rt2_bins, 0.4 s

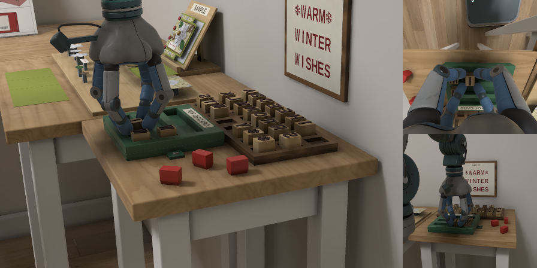R 435 -214 44, 3 0 -100, 75 66 2, 29, tips 0 -24 157, 25 0 157, 0 24 157, -24 0 157. Base. Camera 155 -1108 337, 38 86 -33, 91 -41 -4

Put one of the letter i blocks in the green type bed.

0 128 128 128 128 128 128 197 128 124 129 131 128 128 128 131 129 124 128 128 128 128 128
